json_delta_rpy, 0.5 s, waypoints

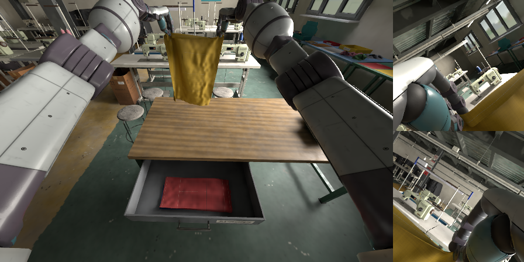R 1143 -140 1334, 55 16 -82, 79 22 57, 0, tips 17 52 152, 30 60 154, 3 60 154. L 1140 156 1340, 52 -24 -82, -73 36 -58, 0, tips 18 -53 150, 32 -64 153, 5 -69 155. Base. Head 0 45. Camera 179 -2 1472, 71 0 -71, 0 -100 0

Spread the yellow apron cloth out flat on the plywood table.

{"right": {"position": {"x": 3.6, "y": 1.6, "z": -3.8}, "rotation": {"roll": -0.2, "pitch": 0.2, "yaw": -0.1}, "thumb": {"thumb_x": 9.1, "thumb_y": 34.3, "thumb_z": -17.2}, "index": {"index_x": -1.6, "index_y": -22.5, "index_z": -11.8}, "middle": {"middle_x": 4.0, "middle_y": -11.6, "middle_z": -6.8}}, "left": {"position": {"x": 3.6, "y": 1.9, "z": -4.0}, "rotation": {"roll": -0.1, "pitch": 0.3, "yaw": 0.0}, "thumb": {"thumb_x": 8.2, "thumb_y": -28.1, "thumb_z": -13.2}, "index": {"index_x": -3.7, "index_y": 18.3, "index_z": -9.5}, "middle": {"middle_x": 1.3, "middle_y": 12.9, "middle_z": -6.3}}, "base": {"forward": 1.9, "left": 1.4, "turn_left": 0.0}}
